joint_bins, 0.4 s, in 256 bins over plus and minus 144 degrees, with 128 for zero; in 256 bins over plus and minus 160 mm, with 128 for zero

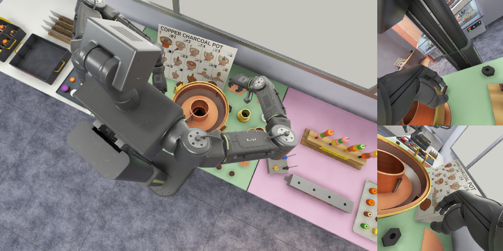R joints 66 47 -95 85 117 -40 -69, 496 -144 192, 1 9 -100, 11 99 9, 25, tips 13 21 105, 20 58 106, 5 58 105, -8 34 56, -18 33 50. L joints 74 55 -116 126 105 -49 -83, 231 121 217, -8 -9 -99, 72 69 -12, 16, tips 12 -25 104, 20 -54 106, 5 -53 105, -8 -34 55, -18 -33 50. Torso joints 903. Base. Camera -17 -271 1228, 20 17 -96, 63 -77 0

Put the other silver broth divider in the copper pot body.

128 128 128 128 128 128 128 78 128 128 128 128 128 128 128 128 128 128 128 128 128 128 128 127 129 124 120 125 117 106 51 128 128 128 128 128 128 128 128 128 128 128 128 128 128 128 128 128 128 128
